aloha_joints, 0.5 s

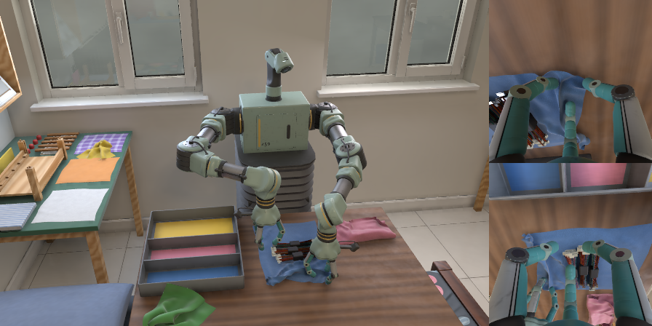R joints 95 24 -97 88 -118 101 65, 545 -105 88, 1 0 -100, -84 55 -1, 43, tips 0 -30 146, 25 15 146, -26 15 146. L joints 90 3 -111 42 -100 90 29, 647 69 20, 0 0 -100, 94 33 0, 44, tips 0 30 147, 26 -15 147, -25 -15 146. Torso joints 242. Base. Camera 1643 -266 973, -88 8 -47, 10 100 -2
[1.576, 0.057, -1.944, 0.734, -1.752, 1.577, 0.514, 0.31, 0.000, 0.030, 0.147, 0.026, -0.015, 0.147, -0.025, -0.015, 0.146, 1.650, 0.422, -1.698, 1.531, -2.056, 1.770, 1.130, 0.30, 0.000, -0.030, 0.146, 0.025, 0.015, 0.146, -0.026, 0.015, 0.146, 0.242, 0.000, 0.000, 0.000]

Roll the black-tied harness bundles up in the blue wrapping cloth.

[1.562, 0.050, -1.945, 0.716, -1.752, 1.569, 0.507, 0.31, 0.000, 0.030, 0.147, 0.026, -0.015, 0.147, -0.026, -0.015, 0.146, 1.643, 0.404, -1.702, 1.468, -2.052, 1.778, 1.139, 0.30, 0.000, -0.029, 0.146, 0.025, 0.014, 0.146, -0.026, 0.015, 0.146, 0.242, 0.000, 0.000, 0.000]
